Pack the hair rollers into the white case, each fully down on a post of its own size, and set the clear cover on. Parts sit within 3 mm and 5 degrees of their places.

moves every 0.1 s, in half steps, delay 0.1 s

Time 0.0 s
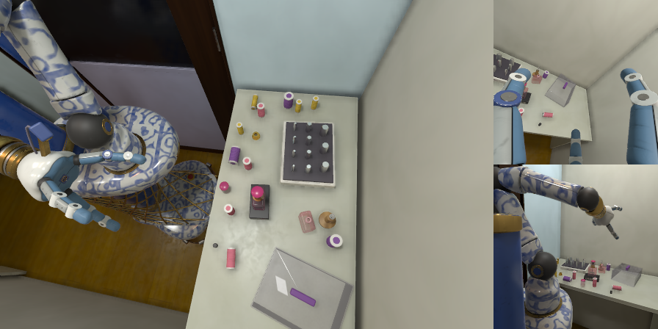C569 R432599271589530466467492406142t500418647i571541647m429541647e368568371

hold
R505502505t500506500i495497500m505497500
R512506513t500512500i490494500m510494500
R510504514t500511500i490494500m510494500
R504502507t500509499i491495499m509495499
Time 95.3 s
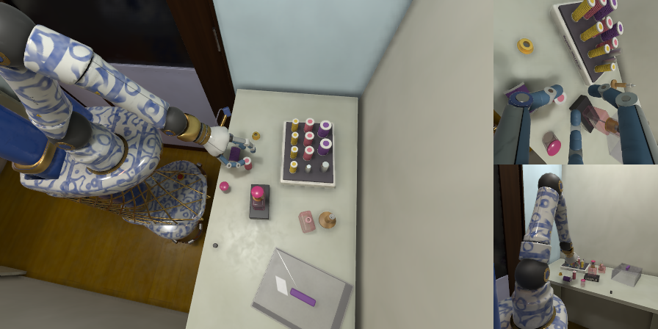C569 R474681326568573495532465412045t500469647i526515647m473515646e391565332

R481518499
hold
R498502501
hold
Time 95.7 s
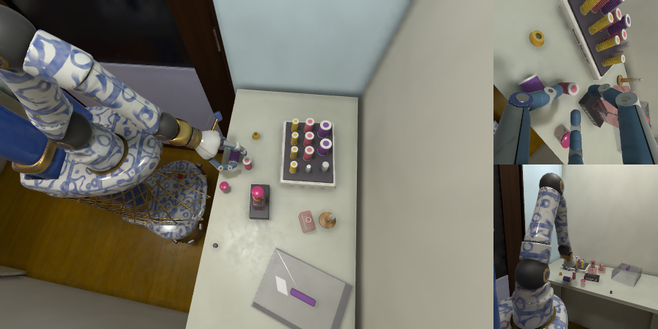C569 R472684326568573496531466411045t500469647i526515647m473515646e392565331

hold
R515516496
R529532494
R536538494
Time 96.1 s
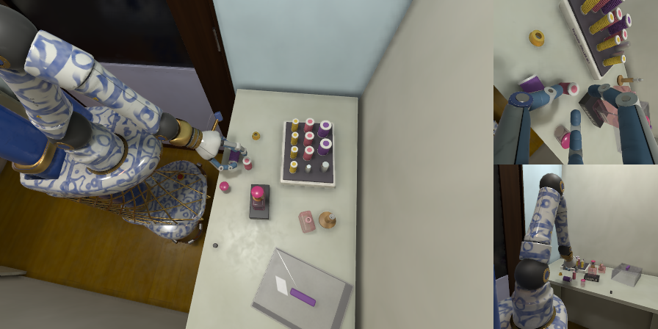C569 R474686325568574496531466411045t500469647i526515647m473515646e397568330

R532532495t500503500i497498500m502499500e545528504
R522524496t500503499i496498499m503499499
R512514499t500504499i494497498m505497499
R506504500t500504500i496498500m503498500
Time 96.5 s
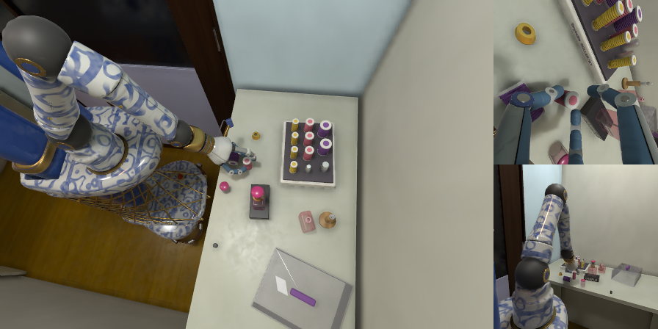C569 R480692324567574496532466411040t500471646i523514646m475514646e404573331

R502502501t500509501i497498501m507496501
R501500502t500503501i498498501m503499501
Rt500502500i496498500m501500500
Rt500503498i497498498m503497498
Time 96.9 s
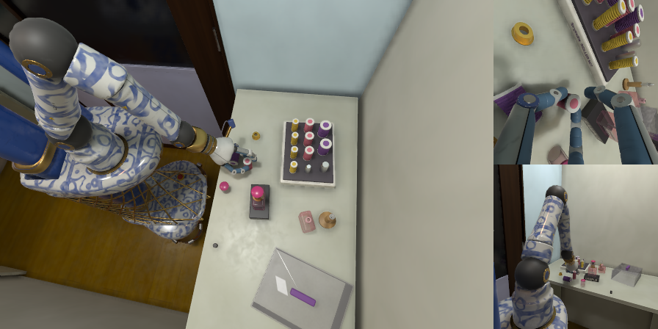C569 R481693325568574496531466411031t500476647i520511647m479513647e405573331

Rt500506498i495497498m506495497
R500498500t500505498
R500488500
R502474499
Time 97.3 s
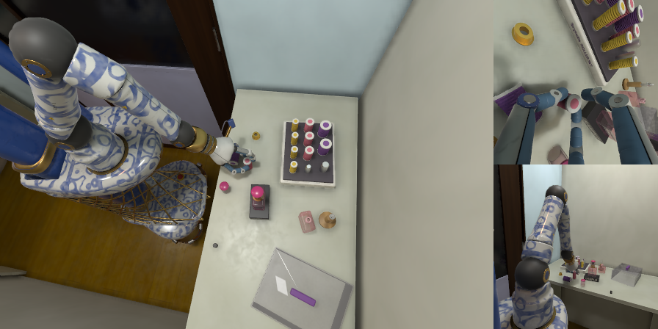C569 R481692325568574496531466411026t500478646i515508645m480513646e404572331

R508450498m505494498
R518430497
R538418494496500501500
R557416490494500502500
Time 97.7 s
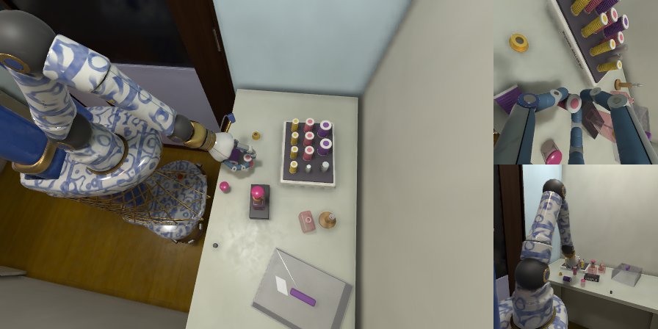C569 R485678324567574495531465412025t500478646i514508645m481513647e394567331

R575426487496498501500
R589438483496496499500
R597454481498496499500
R602468480499494498500
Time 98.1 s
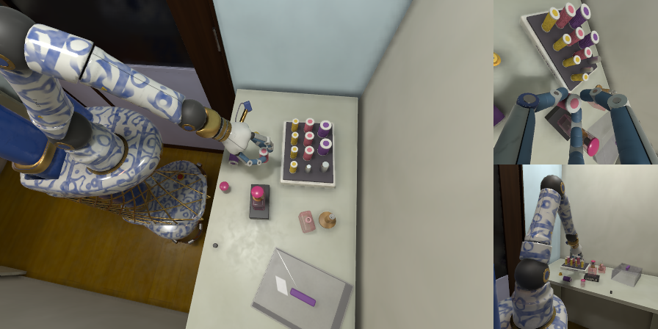C569 R501665321567574494534462414025t500478646i514508645m481513647e398568329

R606482478502492499500
R604496479506492498500
R588514481505492496500m503493498
R567526485505494496500
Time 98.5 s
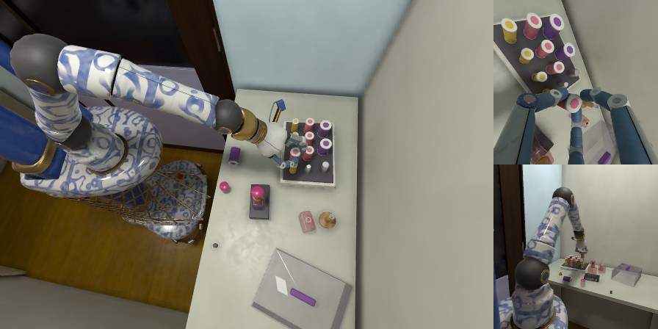C569 R525663316567574500539465415025t500478646i514508645m481512647e411579320

R540528493505496496500
R518524497
R504512499
hold
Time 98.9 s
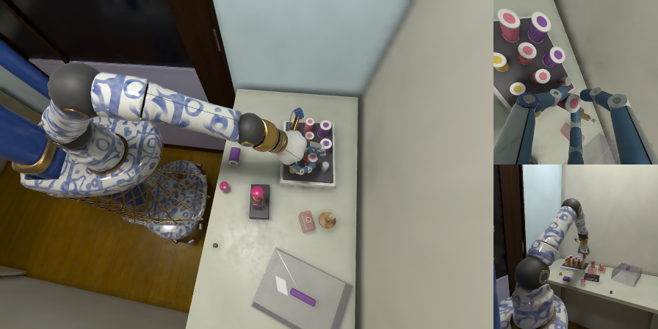C569 R531668315568573503540466415025t500477646i514508645m480512647e416585316

hold
R500500500
R500502500
R498508501
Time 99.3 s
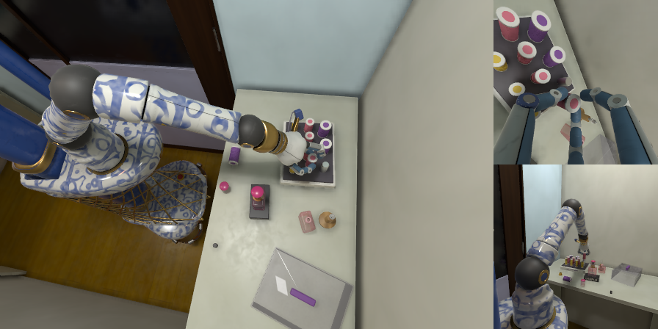C569 R531668315568573503540466415025t500477646i514508645m480512647e416585316

R498516501
R498518501
R498516501
R500518500
